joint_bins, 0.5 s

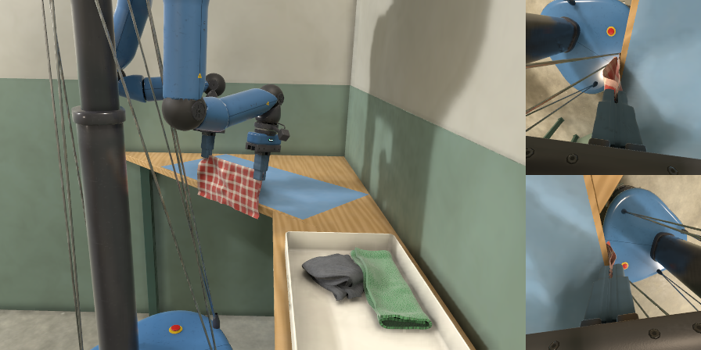R joints -28 -12 109 1 -106 -82, 293 -95 887, -15 -5 -99, -93 -34 16, 2. L joints -18 -30 124 6 -101 -51, 210 148 903, -14 -6 -99, 93 34 -16, 2. Torso joints 805. Base. Camera -195 -1195 1241, 40 87 -28, 91 -41 2

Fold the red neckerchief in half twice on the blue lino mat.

134 164 78 128 138 122 0 166 164 87 125 127 89 0 128 128 128 128
